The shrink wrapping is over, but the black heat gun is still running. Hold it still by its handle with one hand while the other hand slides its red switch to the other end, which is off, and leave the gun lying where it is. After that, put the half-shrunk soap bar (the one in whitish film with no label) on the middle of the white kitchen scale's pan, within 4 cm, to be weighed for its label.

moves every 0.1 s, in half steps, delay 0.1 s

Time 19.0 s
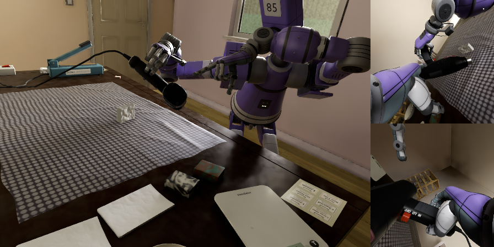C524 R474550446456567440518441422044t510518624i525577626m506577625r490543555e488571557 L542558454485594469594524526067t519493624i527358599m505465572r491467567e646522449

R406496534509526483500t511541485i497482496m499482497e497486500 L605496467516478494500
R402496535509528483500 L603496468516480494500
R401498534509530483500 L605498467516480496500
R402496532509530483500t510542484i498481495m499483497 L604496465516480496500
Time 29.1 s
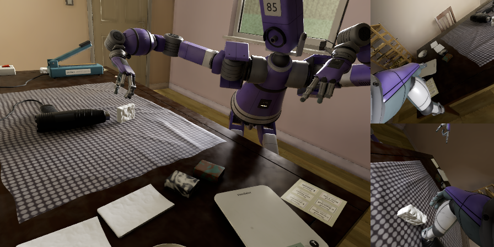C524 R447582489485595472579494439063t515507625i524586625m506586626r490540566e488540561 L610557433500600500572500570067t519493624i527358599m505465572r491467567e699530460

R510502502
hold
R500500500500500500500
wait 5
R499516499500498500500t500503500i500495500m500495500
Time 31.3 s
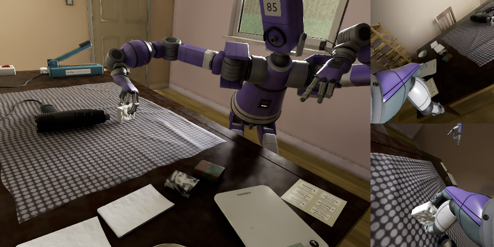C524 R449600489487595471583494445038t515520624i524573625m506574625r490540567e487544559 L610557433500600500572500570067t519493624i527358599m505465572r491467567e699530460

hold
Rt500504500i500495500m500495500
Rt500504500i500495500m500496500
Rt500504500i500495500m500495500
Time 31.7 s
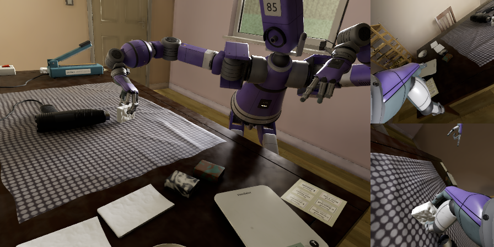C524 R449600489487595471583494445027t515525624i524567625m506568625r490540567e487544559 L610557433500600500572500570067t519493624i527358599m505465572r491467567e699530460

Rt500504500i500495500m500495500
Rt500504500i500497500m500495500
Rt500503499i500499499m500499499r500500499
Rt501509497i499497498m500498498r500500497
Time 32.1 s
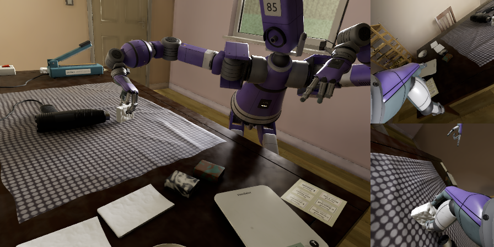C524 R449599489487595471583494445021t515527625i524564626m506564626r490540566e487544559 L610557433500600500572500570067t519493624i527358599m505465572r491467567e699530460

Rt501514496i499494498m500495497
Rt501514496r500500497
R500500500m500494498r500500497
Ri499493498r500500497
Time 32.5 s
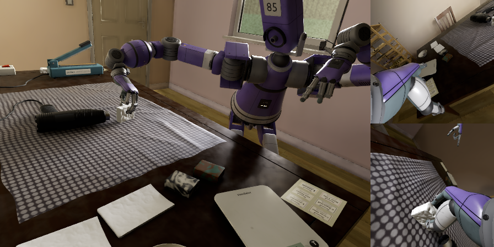C524 R449600489487595472583495445020t515529624i524564625m506564625r490540563e487544559 L610557433500600500572500570067t519493624i527358599m505465572r491467567e699530460

Rr500500497
Rr500500497
hold
R500496500r500501497
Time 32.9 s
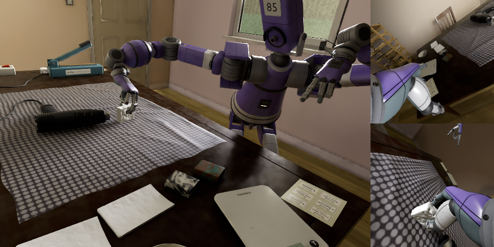C524 R449600489487595471583494445020t515529624i524564625m506564625r490540559e487544559 L610557433500600500572500570067t519493624i527358599m505465572r491467567e699530460

R500482500
R501462499
R508438490r500501499
R518422481500502500500
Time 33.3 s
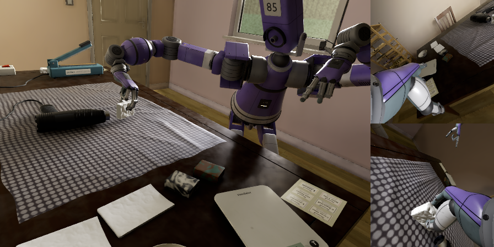C524 R449592488487595471583494445020t515529624i524564625m506564625r490542557e487542559 L610557433500600500572500570067t519493624i527358599m505465572r491467567e699530460

R536430459500504500500
R551448440500506500500
R563472424500508500500
R566492418500510500500
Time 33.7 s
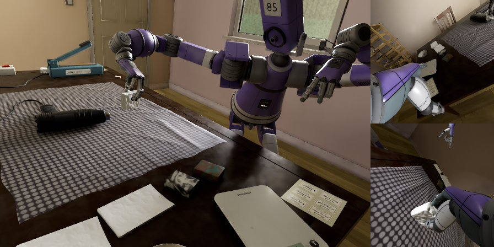C524 R459581476486595473581495441020t515529624i524564625m506564625r490542556e488539559 L610557433500600500572500570067t519493624i527358599m505465572r491467567e699530460

R569498415497510500500
R572498415497510500500
R570498417500510500500
R570500417500510500500
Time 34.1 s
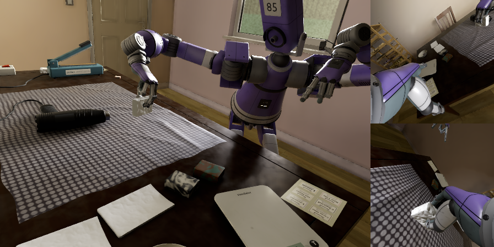C524 R474581459483595474576496435020t515529624i524564625m506564625r490542556e486540553 L610557433500600500572500570067t519493624i527358599m505465572r491467567e699530460

R570500414499510499500
R570498414497510500500
R570498414497510500500
R572498415499510499500
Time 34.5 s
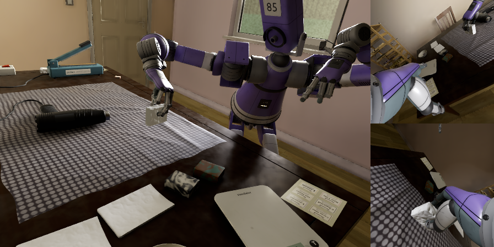C524 R489581440481595475571495430020t515529624i524564625m506564625r490542556e482546540 L610557433500600500572500570067t519493624i527358599m505465572r491467567e699530460

R570500417499510499500
R570500414500510500500
R569498415499510501500
R569498415499510501500
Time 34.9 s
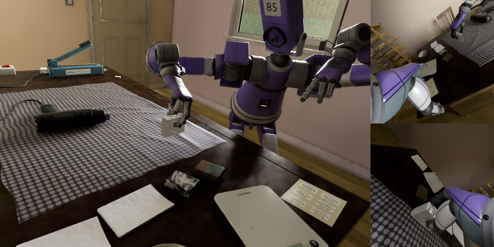C524 R504581422480595476566495425020t515529624i524564625m506564625r490542556e482561518 L610557433500600500572500570067t519493624i527358599m505465572r491467567e699530460

R569498418500510500500e529532398
R569500418500510500500
R569498415499510501500
R572500415499510501500
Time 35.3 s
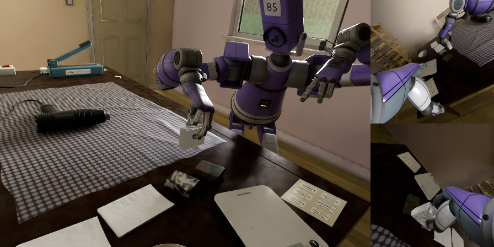C524 R519580404478595478560495420020t515529624i524564625m506564625r490542556e490566495 L610557433500600500572500570067t519493624i527358599m505465572r491467567e699530460

R570500417497510500500
R570500417497508500500
R569500415500508500500
R569500415500510500500
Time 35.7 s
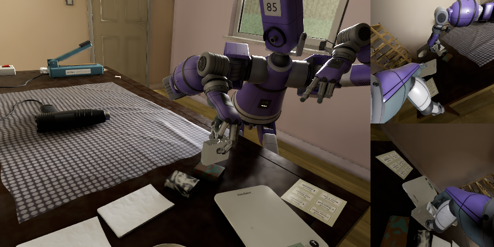C524 R534580387477595480554495416020t515529624i524564625m506564625r490542556e504567476 L610557433500600500572500570067t519493624i527358599m505465572r491467567e699530460

R569500415499510501500
R567502417499510501500
R565506419499510501500
R560514426497508500500
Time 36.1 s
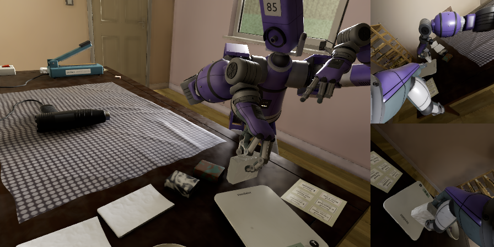C524 R549581369475595482548496412020t515529624i524564625m506564625r490542556e522563462 L610557433500600500572500570067t519493624i527358599m505465572r491467567e699530460

R543530447497506500500
R524546467
R509550483
R503546492500500500500
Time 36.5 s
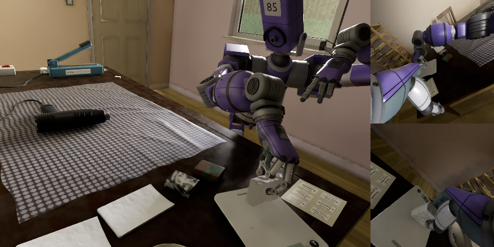C524 R556589361475595482545495411020t515529624i524564625m506564625r490542556e532564457 L610557433500600500572500570067t519493624i527358599m505465572r491467567e699530460

R500540497
R499532501e493512504
R499518501
hold
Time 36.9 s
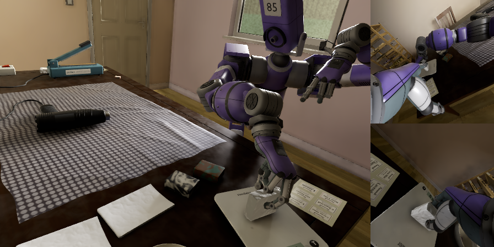C524 R556595361475595482545495411020t515529624i524564625m506564625r490542556e532566458 L610557433500600500572500570067t519493624i527358599m505465572r491467567e699530460

hold
R500502500t501506499i500497499m500497499
Rt499500500i500499500m500499500
Rt500499500i500501500m500501500
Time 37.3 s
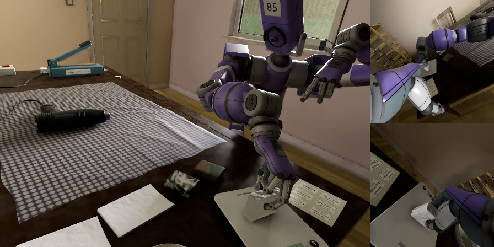C524 R556595361475595482545495411021t515528624i524564625m506564625r490542556e531567458 L610557433500600500572500570067t519493624i527358599m505465572r491467567e699530460

Rt500499500i500502500m500502500
Rt500498500i500503500m500503500
Rt500498500i500503500m500503500
R500500500t500492500i500509500m500508500r500499504
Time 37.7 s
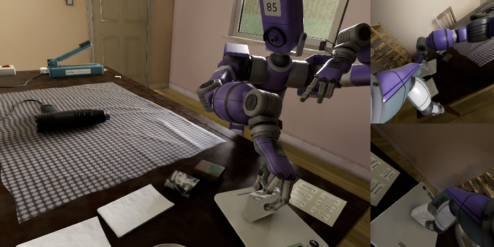C524 R556595361475595482545495411026t515526624i524567625m506567625r490542556e531567458 L610557433500600500572500570067t519493624i527358599m505465572r491467567e699530460

Rr500499505
Rr500498506
Rr500499505
Rr500499504
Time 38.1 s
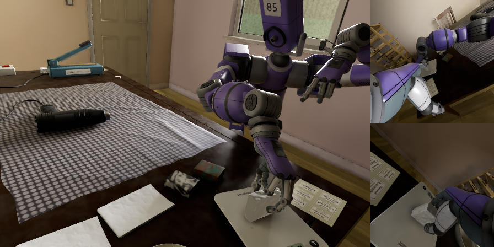C524 R556595361475595482545495411040t515519624i524574625m506574625r490540563e531567458 L610557433500600500572500570067t519493624i527358599m505465572r491467567e699530460

Rr500500503
hold
hold
R500486500
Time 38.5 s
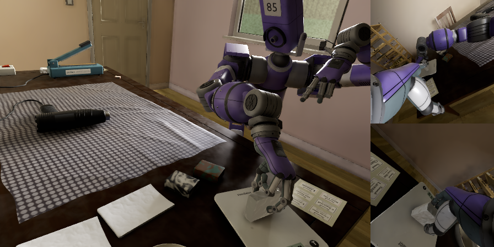C524 R556595361475595482545495411040t515519624i524575625m506574625r490540566e531567458 L610557433500600500572500570067t519493624i527358599m505465572r491467567e699530460

R500468500
R500448500
R498438504
R492428515
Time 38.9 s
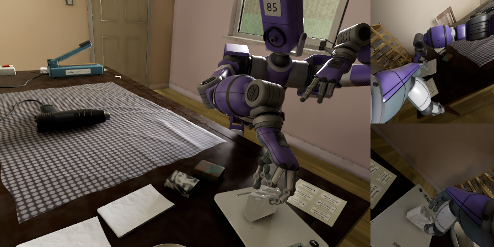C524 R556586361475595482545495411040t515519624i524575625m506574625r490540566e532562457 L610557433500600500572500570067t519493624i527358599m505465572r491467567e699530460

R486430529
R480436540
R478446544
R481460536
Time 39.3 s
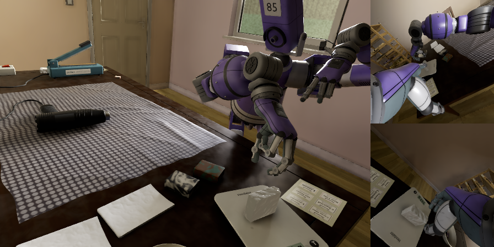C524 R552572368475595481545495411040t515519624i524575625m506574625r490540566e525558460 L610557433500600500572500570067t519493624i527358599m505465572r491467567e699530460

R488474525
R494488511
hold
R500500500
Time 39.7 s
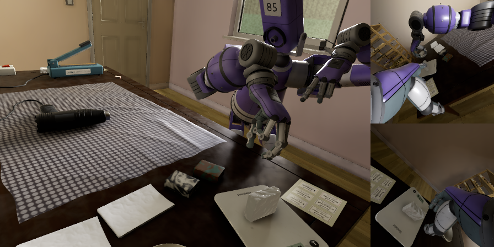C524 R551569372475595482545495411040t515519624i524575625m506574625r490540566e523557461 L610557433500600500572500570067t519493624i527358599m505465572r491467567e699530460

hold
hold
hold
hold
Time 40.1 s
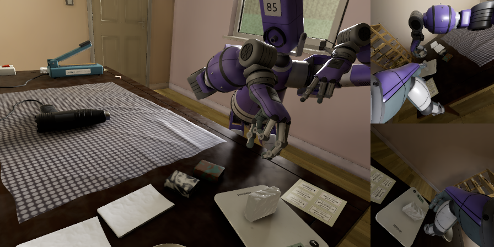C524 R551568372475595482545495411040t515519624i524575625m506574625r490540566e523557461 L610557433500600500572500570067t519493624i527358599m505465572r491467567e699530460

hold
hold
hold
hold
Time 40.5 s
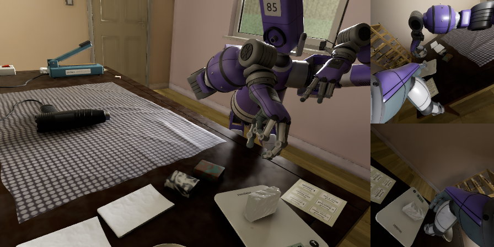C524 R551569372475595482545495411040t515519624i524575625m506574625r490540566e523557461 L610557433500600500572500570067t519493624i527358599m505465572r491467567e699530460

done
